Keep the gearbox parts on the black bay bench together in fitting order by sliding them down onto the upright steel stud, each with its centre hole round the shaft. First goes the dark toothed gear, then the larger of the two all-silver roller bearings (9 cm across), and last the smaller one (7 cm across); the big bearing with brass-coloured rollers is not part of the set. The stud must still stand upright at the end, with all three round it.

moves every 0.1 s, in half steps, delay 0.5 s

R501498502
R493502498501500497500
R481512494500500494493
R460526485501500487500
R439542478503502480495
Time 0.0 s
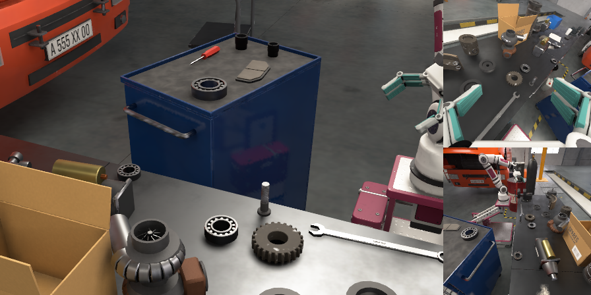C531 R601639518420559486467478592120e649583612

R427554476502502478500
R424562479502500478494
R425568483504500475500
R429574486504500475495
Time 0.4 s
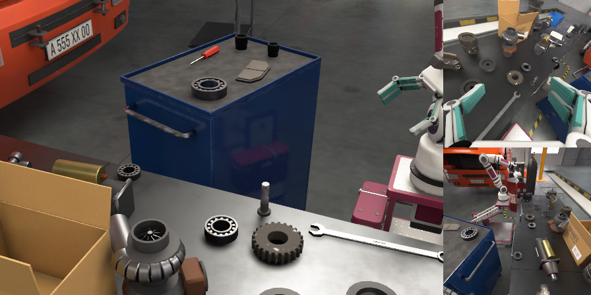C531 R598641517423562486466479592113e649582611

R435580490502500476500
R441582496503500473494
R449574502502500476500
R460558502501500480500
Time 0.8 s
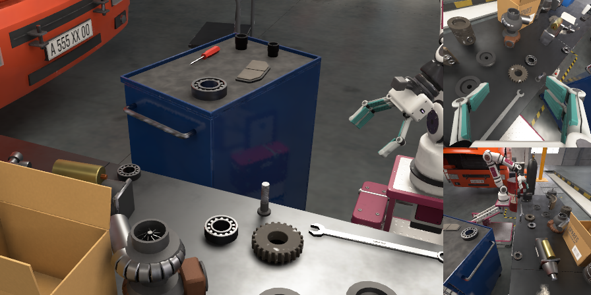C531 R582654511434574489464482592102e648577598

R468548501501502485500e505508381
R470544500501502487493e488514398
R473538502501500487500e476516424
R479530501500500489500e467516452
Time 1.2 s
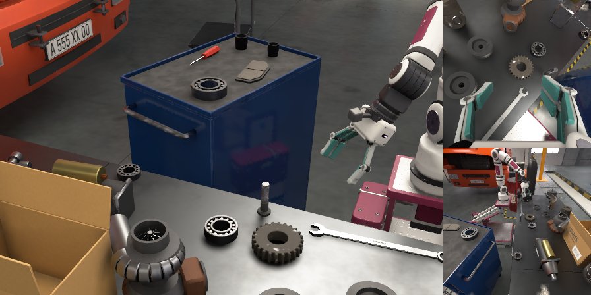C531 R568672509450586492462486591090e647572574

R481528501500500489500e458512477
R481526501500500489500e450510493
R481526501502500489500e448510498
R478528499502500489493e442514498
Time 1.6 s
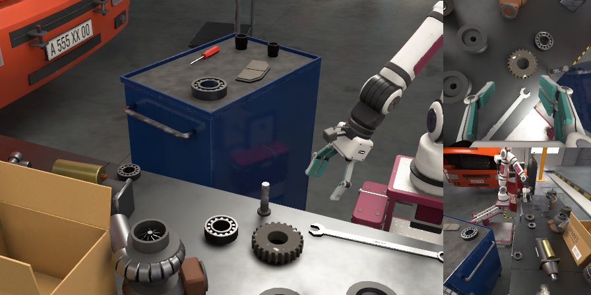C531 R560684509461592494461489592083e647573548

R471532498501500487500e431518498
R464536496501502485500e422524497
R460538496500502483493e418530498
R457542493502500478500e408540500
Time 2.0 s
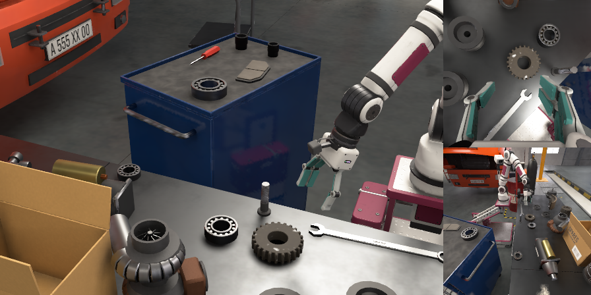C531 R556691509468595495461492592083e638576541

R448546492503500473497e391556504
R450544493504502475500e400558505
R462532495502502482500e425548504
R482514496500500489500
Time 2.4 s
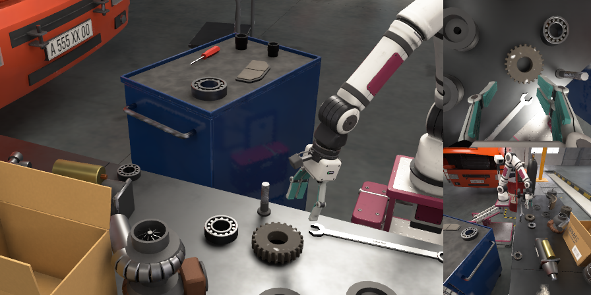C531 R549699508479598497461494592073e624580540

R494504500
hold
hold
hold
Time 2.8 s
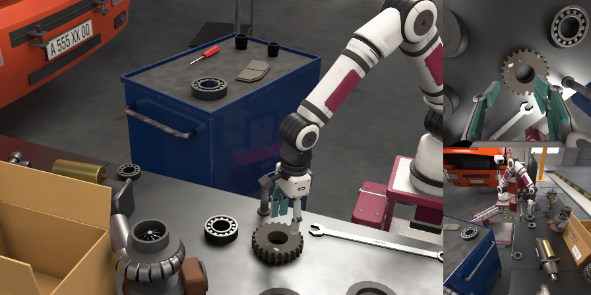C531 R539709506497600500461499592066e602591541

R501496502
R503494501
R503492501
hold
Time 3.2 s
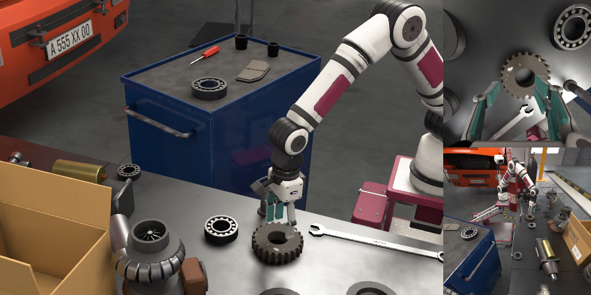C531 R537710506501600500461500592066e597595541

hold
R503496501
hold
R503500497
R505508492
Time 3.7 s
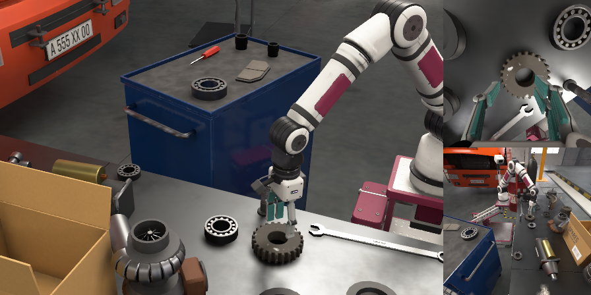C531 R537710506500600500461500592066e597594541

R509524484e484512502
R511542479e472520504
R509550484e468526505
R505544492499500503500e470524507
R502534499e476520509
R503526501e479516508
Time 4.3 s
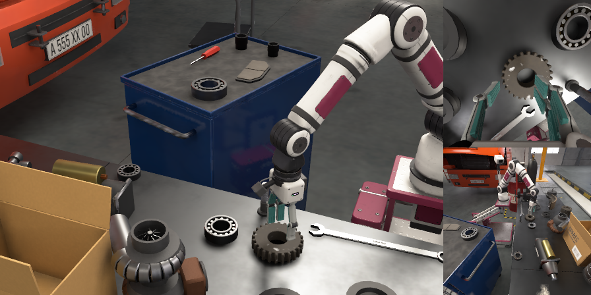C531 R538711504500600500461500592066e597595540

R502520499e484514504
R503518497499500496460e484514504
R506516493499498496460e484514508
R507514491496498495460e485512510
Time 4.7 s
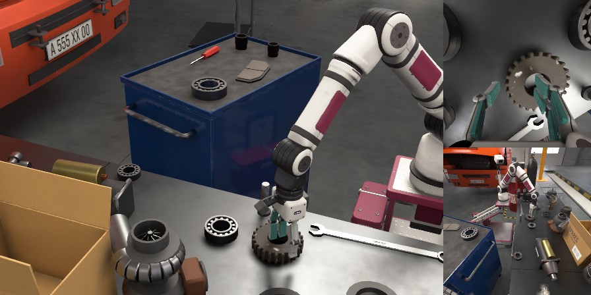C531 R539722501500600500461500592066e591600541

R506520493495496493460
R503524503495496491490
R499528515496500495475
R501528515499500496500
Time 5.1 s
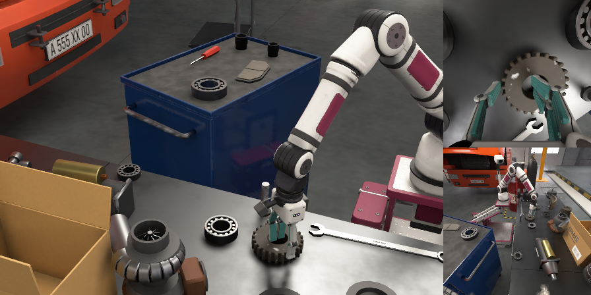C531 R538723502498600502462497593060e589601542

hold
R504526505
hold
hold
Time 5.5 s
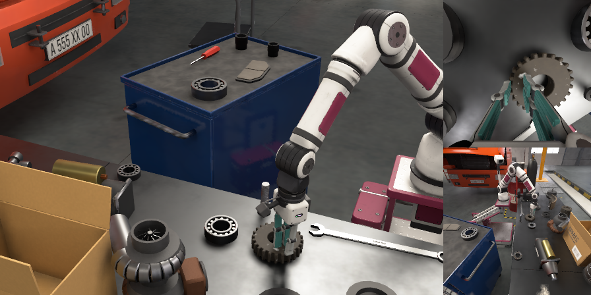C531 R539722500499600500461499592028e589601542

hold
R503504503
R504488505500500500540
R505480507500500500540
R505480507500500500540
R504488505500500500540
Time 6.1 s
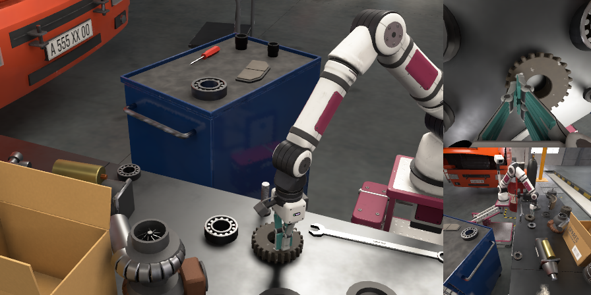C531 R539722501500600500461500592000e588601544

R501492504500500500526
hold
hold
hold
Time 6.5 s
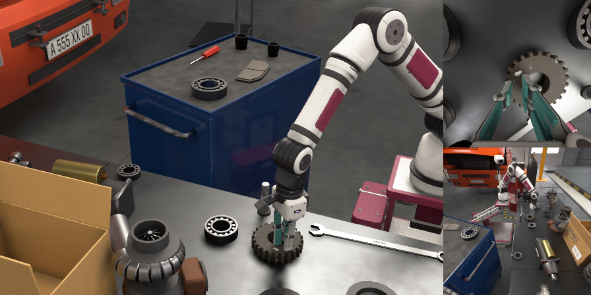C531 R539720502500600500461500592030e589600545

hold
hold
R502510499
R502522499
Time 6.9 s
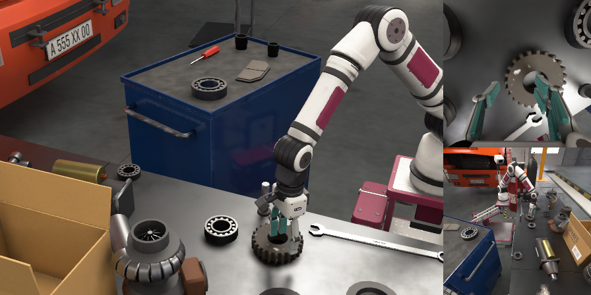C531 R539719502500600500461500592066e590599545

R502528499
R501522502
R503512501
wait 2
R500496500501500502460
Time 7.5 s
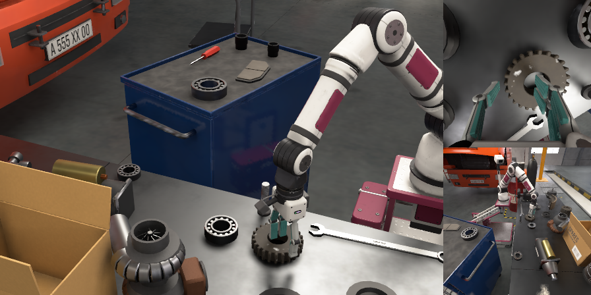C531 R540722502500600500461500592066e588601545

R500496500500500500460
R503496501500500500460
R500498500498498501490
R500498500498498501490
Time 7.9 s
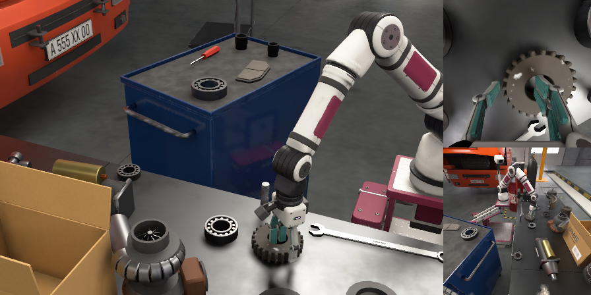C531 R540726502500600500461500592066e587602544

R500498500498498501490
hold
hold
hold
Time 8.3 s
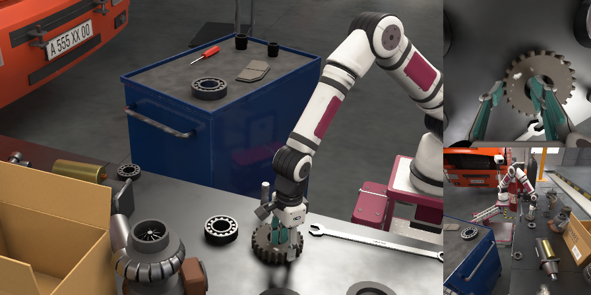C531 R540726502500600501461499592052e587602543

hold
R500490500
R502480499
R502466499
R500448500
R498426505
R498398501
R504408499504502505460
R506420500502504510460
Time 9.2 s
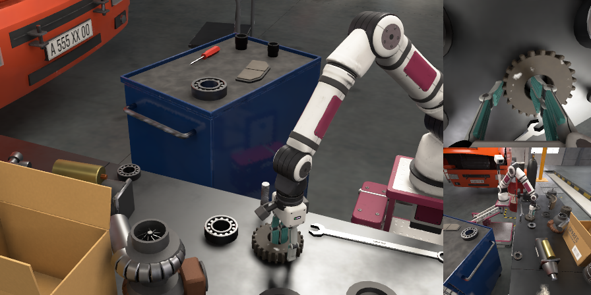C531 R540725502500600499460501592052e587602544

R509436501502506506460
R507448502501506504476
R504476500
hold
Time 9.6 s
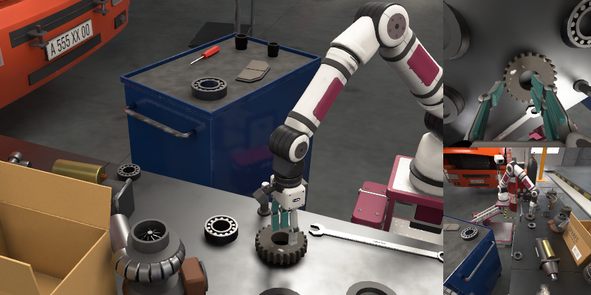C531 R539710502503600499461502592052e591598548

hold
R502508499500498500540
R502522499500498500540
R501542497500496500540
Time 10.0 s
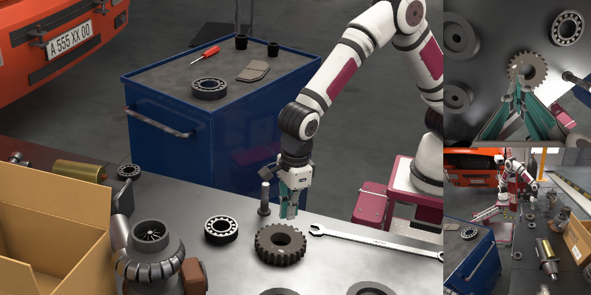C531 R541698501499600500465500594000e599591549

R500552496499494498540
R502546495499494498526
R501528497
R503512501
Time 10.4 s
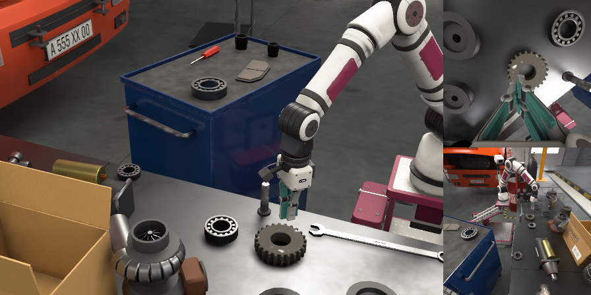C531 R541700501499600500464499593006e599591549

hold
hold
hold
hold
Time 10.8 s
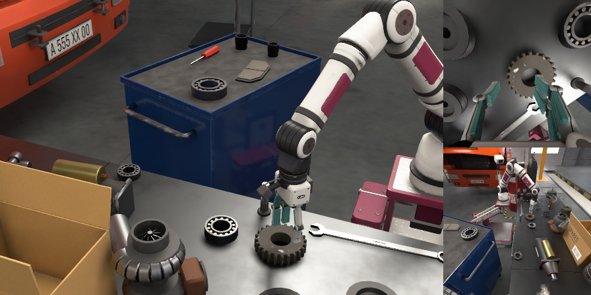C531 R541710500501600500461500592066e594595547

hold
R502506499
R502518499
R503534501
R503542501499500503500
R503542501
R503534501
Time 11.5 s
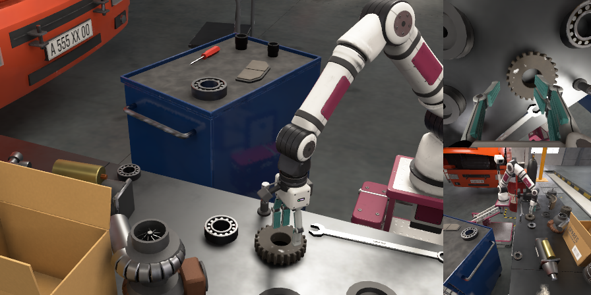C531 R541711500500600500461500592066e593596547

R502524499
R502518499
hold
R501500502
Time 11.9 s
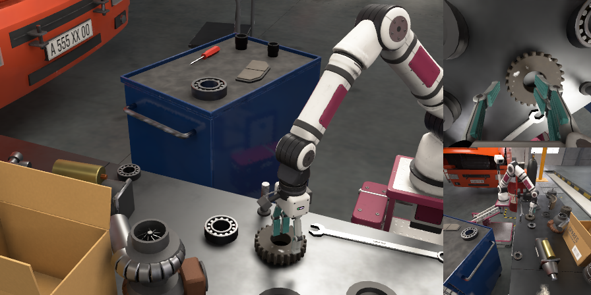C531 R541718500500600500461500592066e590599545

hold
R501496502500500500460
R501496502500500500460
R501496502500500500460
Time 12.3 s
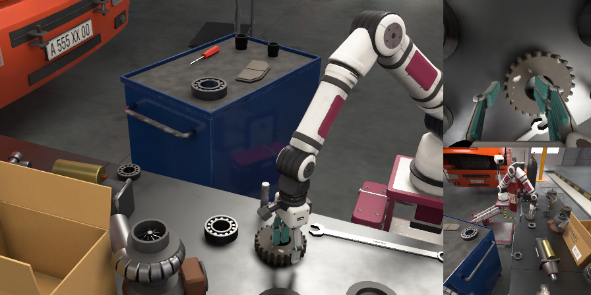C531 R541725500499600500461500592066e588602543

R500498496498498501460
R499498498498498501490
R499498498498498501490
R499498498498498501490
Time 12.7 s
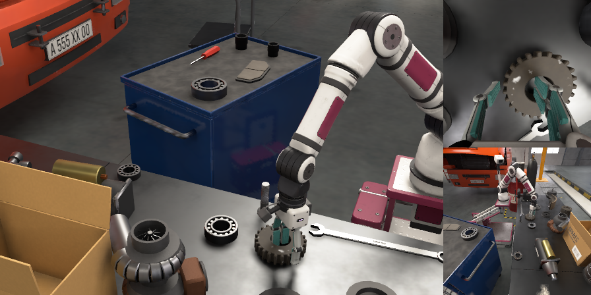C531 R541726500500600500461500592061e587602543

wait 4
R499490498
R499480498
R499466498
R499448498
R499426503
R499398503
R501388502506502504500
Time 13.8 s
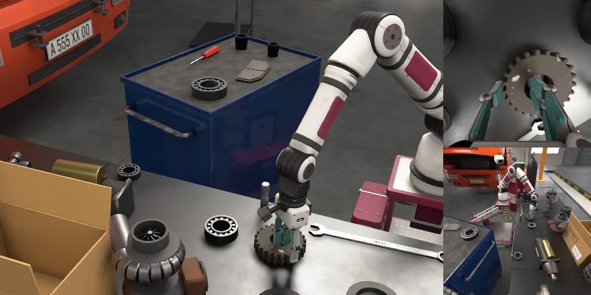C531 R541726500500600500462500592051e587602543

R500396504506504504500
R502412506505506502500
R499424509503508503500
R500442506
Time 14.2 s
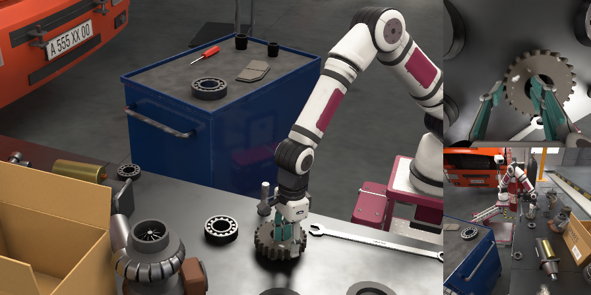C531 R541720500501600497461503592051e589599547

R501458504505502502500
R501472504
R501478504
hold
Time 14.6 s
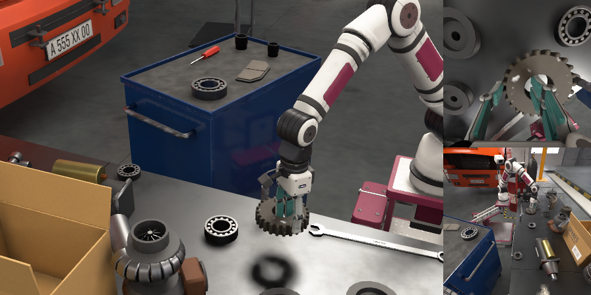C531 R541701501501600498464502593051e597592550

R503482501508502504500
hold
R503482501508500504500
hold
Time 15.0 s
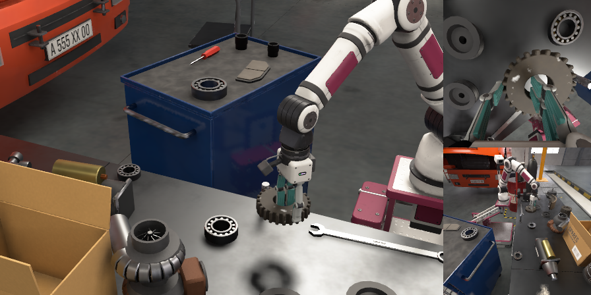C531 R541695501501600497467503594051e600589551

hold
R500482511
R498482524508500504500
R493482545
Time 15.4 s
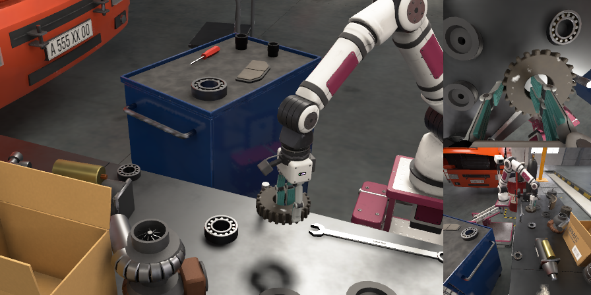C531 R541695501500600498467502595051e600589551

R491482563
R487484580
R485484587
R485484591e496498557
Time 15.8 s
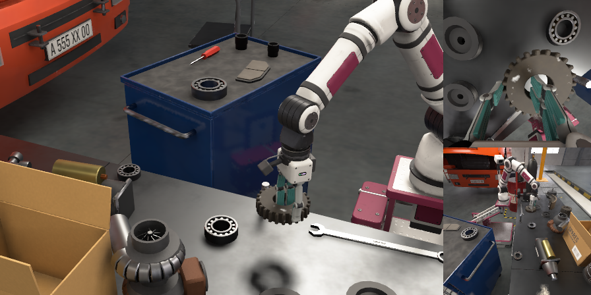C531 R541695502500600499467501594051e600589551

R485484587e488504571
R488488573
R495496549e492508535
R500506523e484514527
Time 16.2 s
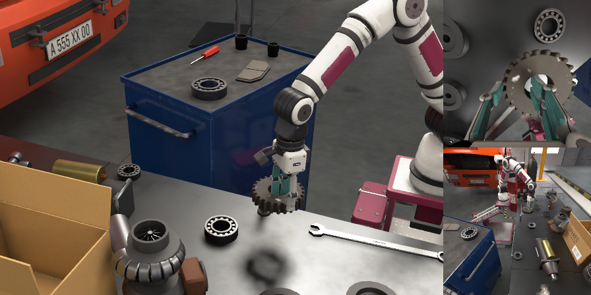C531 R538695514499600499467500594051e602588556

R502512506e480516516
R504512494e482514504
R506512493e485510495
R506520498508500504500e484510485
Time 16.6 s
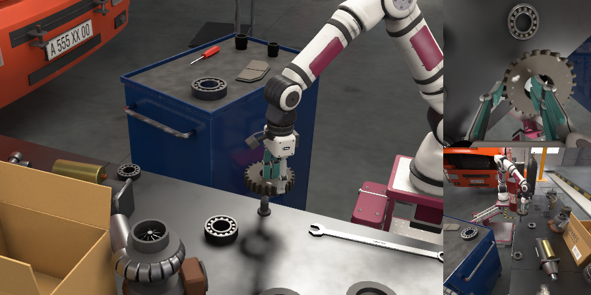C531 R534696532499600500467500594051e600588570

R503532503512500504500e480512475
R500538506515500505500e477516468
R501538504515500505500e481516465
R502530506513500506500e485512465
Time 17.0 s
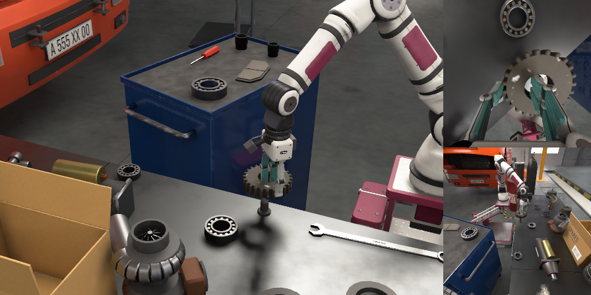C531 R534702534500600500467500595051e596592576

R503520508513500506500e488510468
R500510511512500504500e491506471
R500508506512500504500e492506473
R501500504508500504500e495506481
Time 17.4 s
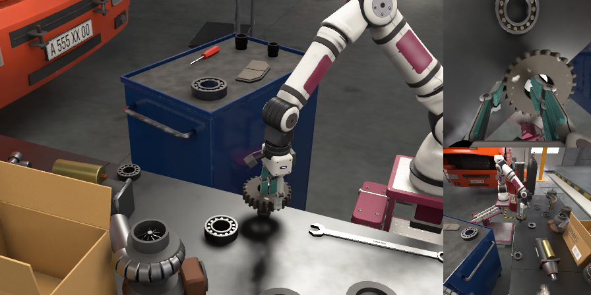C531 R534712534498600504467496594051e590596574

R503496503e498504488
R503490503503500501500e500500496
R503486503500500500500e502498499
R501484504498500501500e503498503
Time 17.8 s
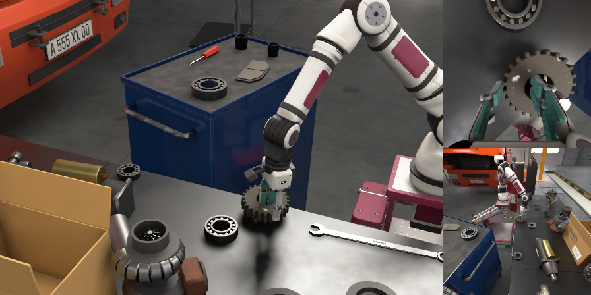C531 R533721535496600509467490594051e586599570

R501484504498500501500e501500504
R503482503500500500500e501498504
R503482503500500500500e503498501
R503482503500500500500e503498501
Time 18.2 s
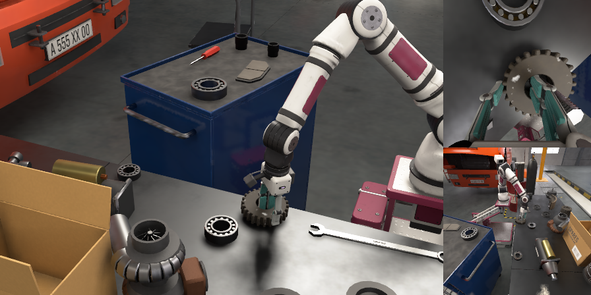C531 R533725536496600509467490594051e584601570

R501482502500500500500e504498499
R501482502501500502500e504496494
R503498501498500501510e502496489
R503500501498500501504e502496489
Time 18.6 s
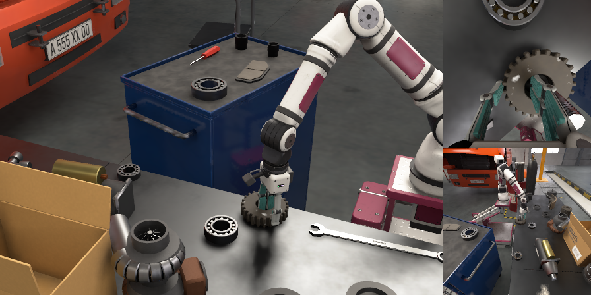C531 R533725536498600504467496594051e584602574

hold
hold
hold
hold
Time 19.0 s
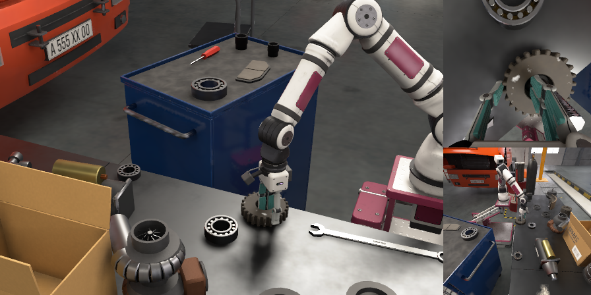C531 R533725536500600500467500595051e584603576

R503484503
R503468501
R505448496
R507438491
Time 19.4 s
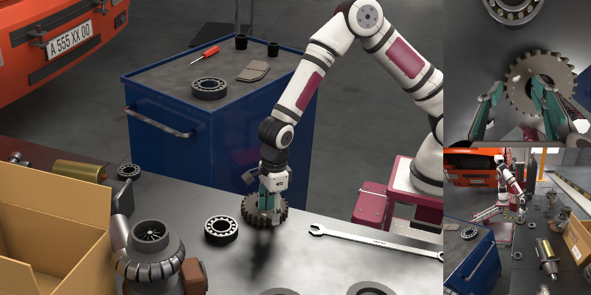C531 R533725536500600499468501595055e584602575

R509418490
R507410489500500500504
R495418487498500507500
R483440487497502514513
